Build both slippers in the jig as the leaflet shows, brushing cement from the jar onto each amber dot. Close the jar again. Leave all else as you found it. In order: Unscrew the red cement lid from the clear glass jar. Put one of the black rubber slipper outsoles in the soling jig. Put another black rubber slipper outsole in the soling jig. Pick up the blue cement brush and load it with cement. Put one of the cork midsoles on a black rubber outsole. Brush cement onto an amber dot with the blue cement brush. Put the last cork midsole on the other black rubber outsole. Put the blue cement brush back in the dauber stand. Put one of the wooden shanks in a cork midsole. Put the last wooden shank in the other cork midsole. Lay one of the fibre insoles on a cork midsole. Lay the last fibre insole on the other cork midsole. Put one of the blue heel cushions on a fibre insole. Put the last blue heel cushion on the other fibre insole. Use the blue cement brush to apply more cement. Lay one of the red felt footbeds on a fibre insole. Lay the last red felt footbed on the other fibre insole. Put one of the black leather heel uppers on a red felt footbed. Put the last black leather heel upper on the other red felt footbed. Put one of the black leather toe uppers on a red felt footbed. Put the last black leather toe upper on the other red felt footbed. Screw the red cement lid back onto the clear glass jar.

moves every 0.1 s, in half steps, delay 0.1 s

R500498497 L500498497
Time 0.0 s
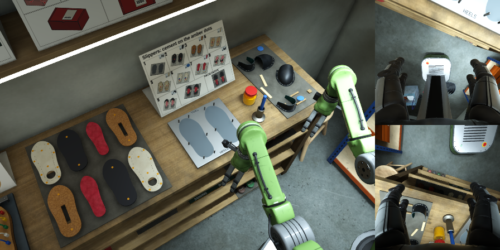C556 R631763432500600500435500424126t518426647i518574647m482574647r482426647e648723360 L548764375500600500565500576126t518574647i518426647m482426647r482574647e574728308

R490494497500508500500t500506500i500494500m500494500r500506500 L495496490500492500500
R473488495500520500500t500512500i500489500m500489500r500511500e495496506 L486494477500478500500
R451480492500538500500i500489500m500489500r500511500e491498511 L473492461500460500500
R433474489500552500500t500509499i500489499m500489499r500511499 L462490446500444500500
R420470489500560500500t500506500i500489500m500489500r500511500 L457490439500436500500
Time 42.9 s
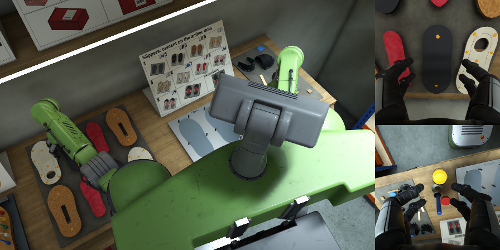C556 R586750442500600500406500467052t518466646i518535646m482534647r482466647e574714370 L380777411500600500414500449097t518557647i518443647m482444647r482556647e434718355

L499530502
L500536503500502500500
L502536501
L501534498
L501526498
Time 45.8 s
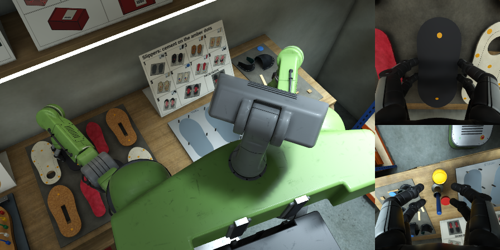C556 R586750442500600500406500467052t518466646i518535646m482534647r482466647e574714370 L381787412500600500413500450073t518546647i518457646m482452647r482550647e435721356

L561464505500484500500
L586472508498478499500
L597480510500474497500
L599488511501474498500
L600494510500474500500
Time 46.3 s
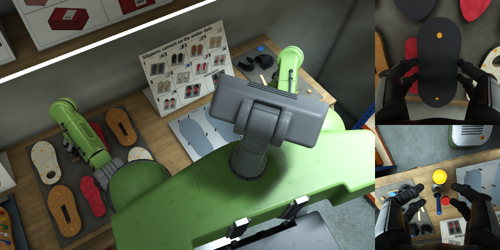C556 R586750442500600500406500467052t518466646i518535646m482534647r482466647e574714370 L399779414499600501424500436073t518546647i518457646m482452647r482550647e448727352

L598496508498476499500
L597498510500476497500
L594500510500476497500
L588500508498476499500
L576500507500480500500
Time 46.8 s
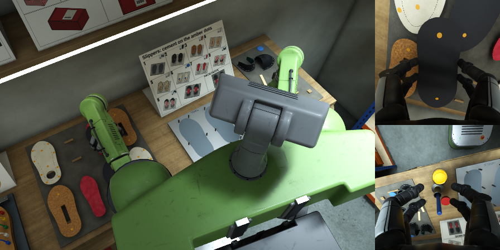C556 R586750442500600500406500467052t518466646i518535646m482534647r482466647e574714370 L422779416499600501438500422073t518546647i518457646m482452647r482550647e458731349

L557500504501486498500
L536502502500492497500
L516500500
L501500498500498500500
L498498499
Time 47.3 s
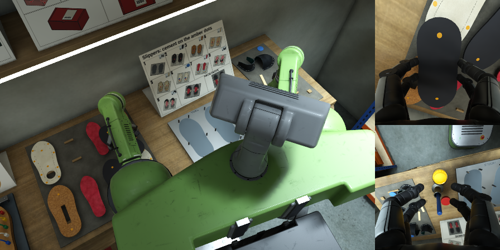C556 R586750442500600500406500467052t518466646i518535646m482534647r482466647e574714370 L435779418500600500448500415073t518546647i518457646m482452647r482550647e463733348

L500498497
B499496500
B496485500
B492470500
B489459500
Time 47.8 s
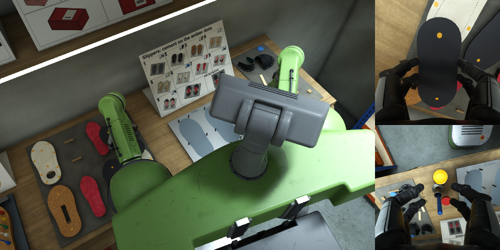C556 R588750442501600500406501467052t518466646i518535646m482534647r482466647e581714370 L437780418500600500448501415073t518546647i518457646m482452647r482550647e469733348

B489456500
B490463500
B493476500
hold
hold
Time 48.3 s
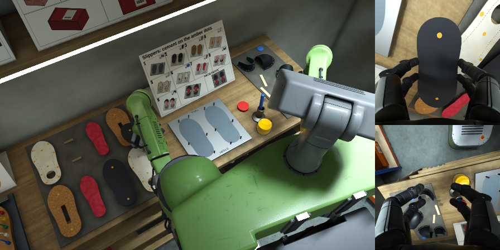C556 R611751444499600500406499467052t518466646i518535646m482534647r482466647e597714372 L459778420498600500448499415073t518546647i518457646m482452647r482550647e485733349

hold
L498498499501500498500
hold
hold
hold
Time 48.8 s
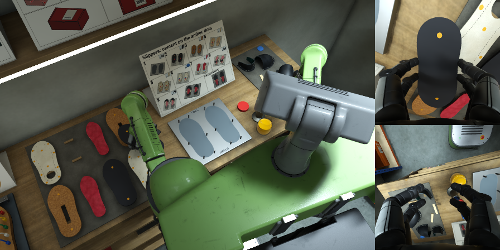C556 R607750443501600500406501467052t518466646i518535646m482534647r482466647e596714372 L456779419500600501448501415073t518546647i518457646m482452647r482550647e485733349

hold
hold
hold
L521494500500506500500
L550488503500512500500
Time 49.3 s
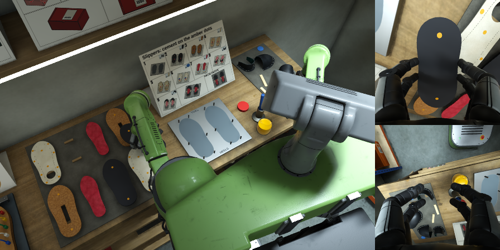C556 R608750443500600500406500467052t518466646i518535646m482534647r482466647e597714372 L457779419500600501448501415073t518546647i518457646m482452647r482550647e485733349

L581484507500520500500
L602482511500526500500
L609484512500528500500
L609486512500528500500
L610490510500530500500
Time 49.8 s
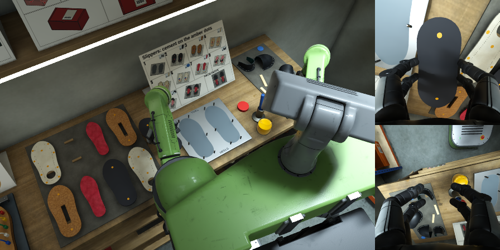C556 R609750443500600500406500467052t518466646i518535646m482534647r482466647e596714372 L481776422500600500431500427073t518546647i518457646m482452647r482550647e494733349

L610494510498530499500
L607502510500528497500
L600510510501526498500
L571522506501518498500
L536530502501510498500
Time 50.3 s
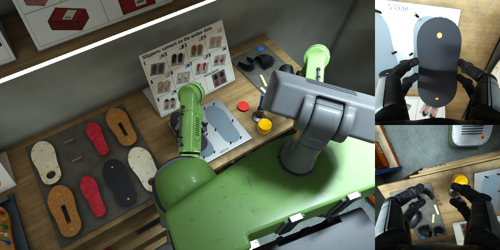C556 R608750443500600500406500467052t518466646i518535646m482534647r482466647e596714372 L508777426499600500415499447073t518546647i518457646m482452647r482550647e503733351

L511526499
L500516497
L497508497
L497504497
L498502499
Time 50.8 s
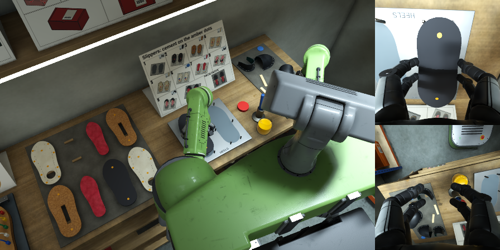C556 R608750443500600500406500467052t518466646i518535646m482534647r482466647e596714372 L511782426500600500414500449073t518546647i518457646m482452647r482550647e503735351

hold
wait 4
L498498496
hold
hold
hold
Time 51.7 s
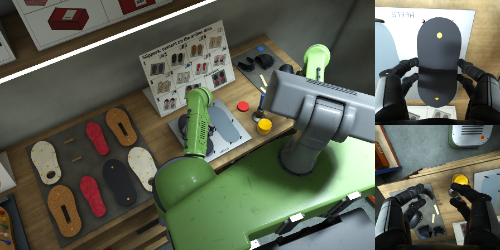C556 R608750443500600500406500467052t518466646i518535646m482534647r482466647e596714372 L511782426500600500414500449073t518546647i518457646m482452647r482550647e503736350

L500500497
L503504497499498502500
L503508497
L503508497
L500508497
L498508499
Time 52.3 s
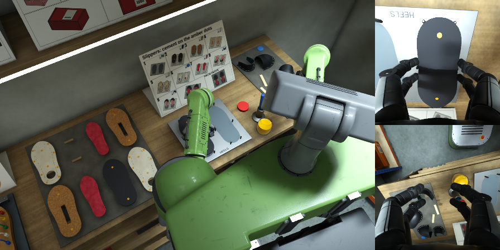C556 R608750443500600500406500467052t518466646i518535646m482534647r482466647e596714372 L512785426499600500414499449073t518546647i518457646m482452647r482550647e503736351

L497510497
L498510496
L498510496
L498508496
L497506497
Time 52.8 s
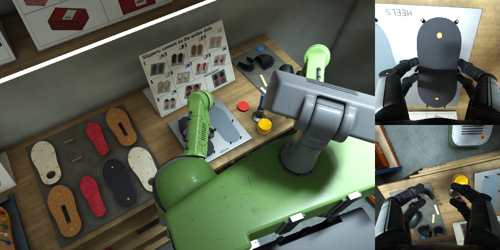C556 R608750443500600500406500467052t518466646i518535646m482534647r482466647e596714372 L511787426499600500414499449073t518546646i518456646m482452647r482550646e503737350

L498504496
L498504496
L498504496
L497504497
L497506497
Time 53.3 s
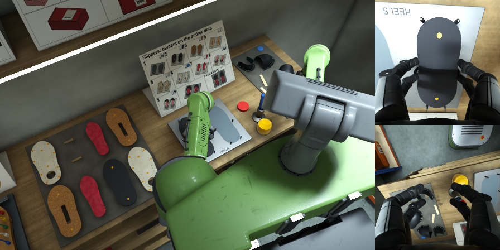C556 R608750443500600500406500467052t518466646i518535646m482534647r482466647e596714372 L512788426499600500414499449073t518546646i518456646m482452647r482550646e503738350

L497508497
L498498499500500500500
hold
hold
hold
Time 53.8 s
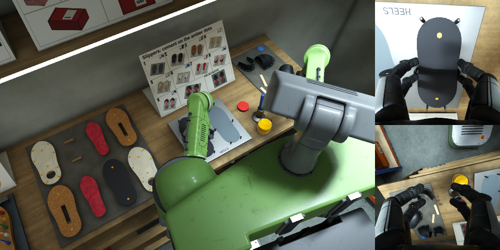C556 R608750444500600500406500467052t518466646i518535646m482534647r482466647e596714372 L511789426500600500414500449073t518546646i518456646m482452646r482550646e503738350

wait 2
Lt501486499i500521498m500521498r500478499
Lt500495500i500508500m500508500r500492500
Lt500501500i500499500m500499500r500501500
L500500497i500499500m500499500r500501500
Lt500502500i500498500m500498500r500502500
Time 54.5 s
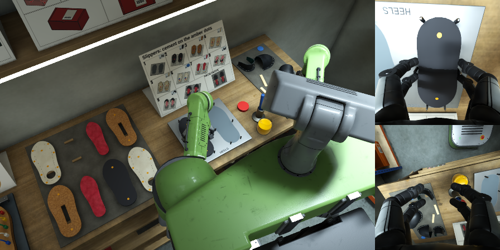C556 R608750443500600500406500467052t518466646i518535646m482534647r482466647e596714372 L511789426500600500414500449077t518548647i518455646m482450646r482552646e503738350

Lt500502500i500498500m500498500r500502500
Lt500505500i500494500m500495500r500505500
Lt500508500i500487500m500490500r500508500
Li500485500m500489500r500505500
Li500487500m500493500r500501500
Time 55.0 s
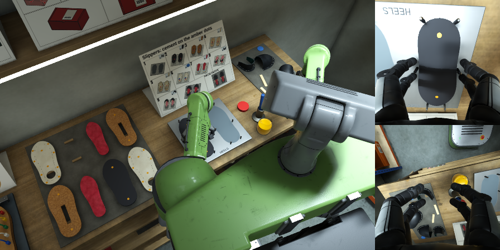C556 R608750443500600500406500467052t518466646i518535646m482534647r482466647e596714372 L511789426500600500414500449094t518555647i518445647m482442647r482558647e503738350

Li500491499m500501500r500498500
hold
L498498496i500502500m500504500
L498490496i500505500m500503500
L500480497i500506501
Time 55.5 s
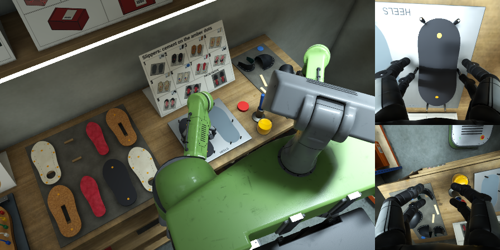C556 R608750443500600500406500467052t518466646i518535646m482534647r482466647e596714372 L511788426500600500414500449101t518557647i518439646m482443647r482557647e503738350

L498466499
L494458495
L470454480498500499500i500501500
L445458463
L424464448
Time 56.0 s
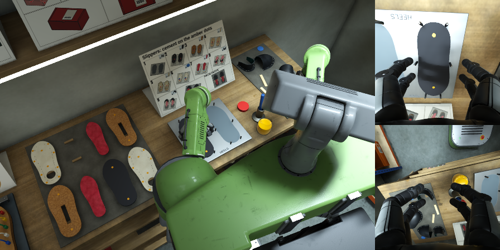C556 R609750444500600500406500467052t518466646i518535646m482534647r482466647e596714372 L508779423500600500414500449097t518557647i518443647m482444647r482557647e502735349

L413470441
L409476437
L407482439
L407486439
L407486439
